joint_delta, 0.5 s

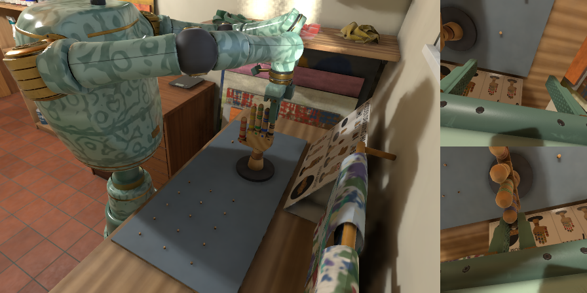R joints 103 -9 -109 49 -99 98 -138, 527 52 241, 0 1 -100, 29 96 1, 14. L joints 83 35 -63 75 129 -139 71, 545 263 274, 0 0 -100, 29 96 0, 110. Torso joints 459. Base. Camera 483 -671 617, -14 81 -58, 98 19 4

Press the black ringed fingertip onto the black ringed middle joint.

R482497496494496485504487 L500497501495498500497500 B500500500
